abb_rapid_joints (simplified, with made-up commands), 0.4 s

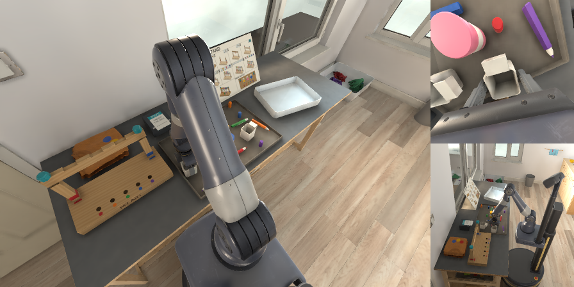R joints 0 48 107 0 26 94, 428 -2 50, 0 0 -100, -100 7 0, 71. Torso joints 527. Base. Camera 5 115 784, 51 -31 -80, -52 -86 0
MoveAbsJ [0.3,47.6,106.8,-0.3,25.5,94.0], v10, fine, tool0;
g_MoveTo 70.7;
Set_torso [527.3];
Set_base [0.0,0.0,0.0];

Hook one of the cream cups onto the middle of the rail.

MoveAbsJ [0.2,47.7,106.8,-0.4,25.4,94.2], v10, fine, tool0;
g_MoveTo 51.7;
Set_base [0.0,-0.2,0.0];
